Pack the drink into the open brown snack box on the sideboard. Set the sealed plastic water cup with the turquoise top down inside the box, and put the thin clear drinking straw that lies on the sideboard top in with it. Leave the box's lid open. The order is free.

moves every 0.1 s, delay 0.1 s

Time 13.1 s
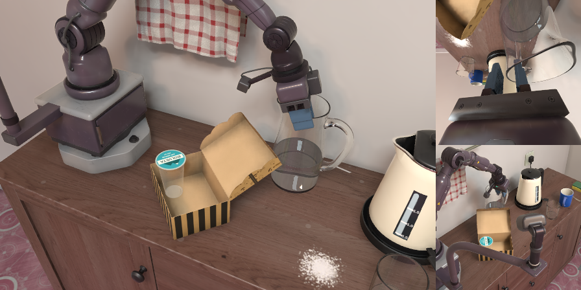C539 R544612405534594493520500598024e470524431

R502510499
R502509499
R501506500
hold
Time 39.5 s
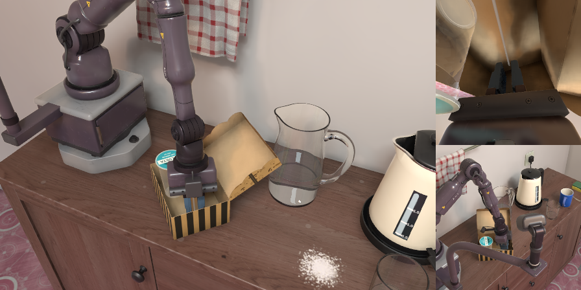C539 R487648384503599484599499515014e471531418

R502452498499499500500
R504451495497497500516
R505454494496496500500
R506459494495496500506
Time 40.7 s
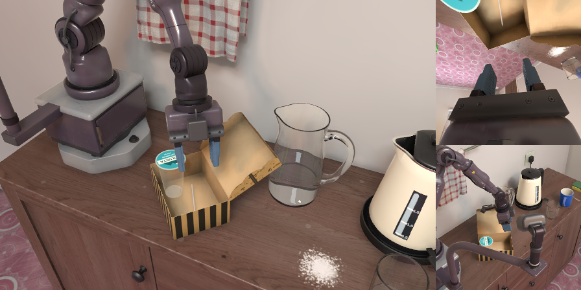C539 R490617381505597476598500521052e458515434

hold
hold
hold
hold
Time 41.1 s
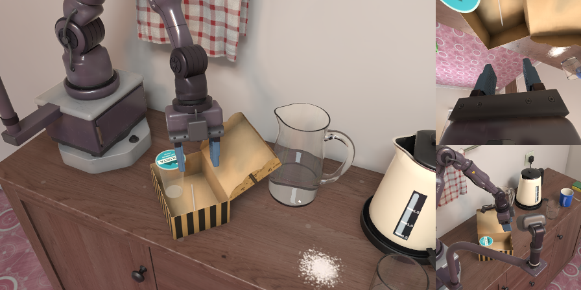C539 R490617381505597476598500521052e458515434

done
